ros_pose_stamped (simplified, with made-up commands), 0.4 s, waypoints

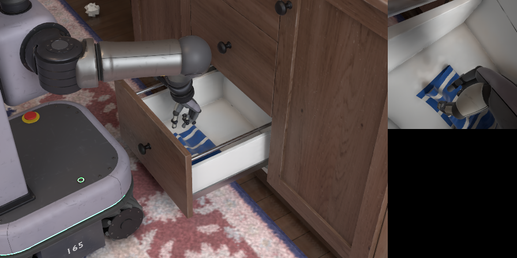R 433 -39 171, -43 5 -90, 90 -2 -43, 12, tips 13 22 105, 13 57 105, 6 36 63, -9 34 55. Camera -325 -1224 1402, 42 62 -66, 82 -58 -2
pose: {position: {x: 0.4328, y: -0.0390, z: 0.1707}, orientation: {x: -0.701, y: -0.678, z: 0.139, w: 0.173}}
gripper: {position: 0.0122}
thumb: {thumb_x: 0.0127, thumb_y: 0.0220, thumb_z: 0.1045}
index: {index_x: 0.0131, index_y: 0.0574, index_z: 0.1053}
middle: {middle_x: 0.0056, middle_y: 0.0362, middle_z: 0.0627}
ring: {ring_x: -0.0087, ring_y: 0.0335, ring_z: 0.0552}

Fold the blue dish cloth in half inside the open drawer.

pose: {position: {x: 0.4261, y: -0.0341, z: 0.1248}, orientation: {x: -0.720, y: -0.676, z: 0.070, w: 0.137}}
thumb: {thumb_x: 0.0126, thumb_y: 0.0223, thumb_z: 0.1043}
index: {index_x: 0.0130, index_y: 0.0580, index_z: 0.1054}
ring: {ring_x: -0.0088, ring_y: 0.0335, ring_z: 0.0552}
